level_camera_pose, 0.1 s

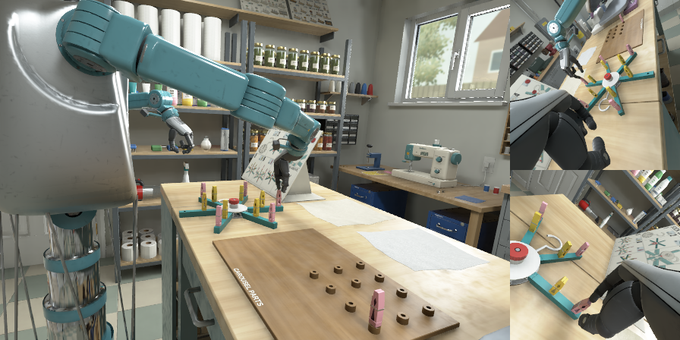R 97 230 942, 1 100 -2, -31 2 95, 13, tips 15 27 124, 15 66 125, 7 44 74. L -263 163 1092, 0 100 0, -93 0 37, 6, tips 17 -31 107, 18 -62 108, 6 -44 74. Base. Camera 316, 1 19 98, 100 -5 0
R524558486501600498469502595013t500500500i500500500m500500500 L434541523500600500407500537006t500500500i500500500m500500500 B500500500

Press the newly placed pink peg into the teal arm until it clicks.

R525555481501600497474503597015i499504501 L434541523500600500407500537007
